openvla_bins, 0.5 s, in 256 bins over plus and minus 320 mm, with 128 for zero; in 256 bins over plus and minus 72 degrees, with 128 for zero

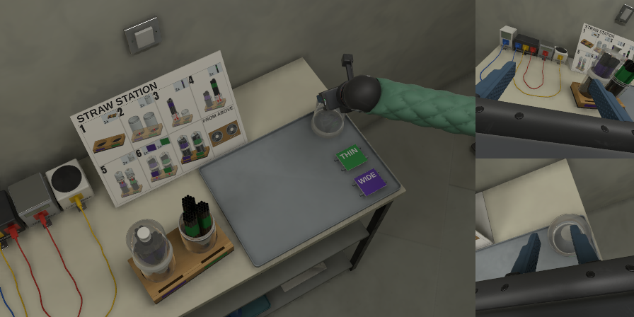R 247 -170 1485, -21 -10 97, 92 -34 16, 46. L -293 458 1079, -42 -73 54, 90 -43 12, 110. Base. Camera 1407, -2 -48 -88

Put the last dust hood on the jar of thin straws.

133 124 131 128 128 129 106 128 128 128 128 128 128 255 128 128 128
